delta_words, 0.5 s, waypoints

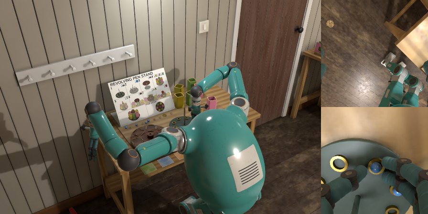R 182 1168 1580, -1 100 -1, 25 0 -97, 18, tips 0 -18 145, 12 17 146, -12 17 147. L -334 989 1148, 0 100 0, 34 0 94, 126, tips 0 75 145, 12 -74 147, -12 -74 147. Base. Camera 1998, -2 55 84, 100 3 0

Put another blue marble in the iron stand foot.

R up 42 away 55 cw 12 open 4t500498500i500502500m500502500
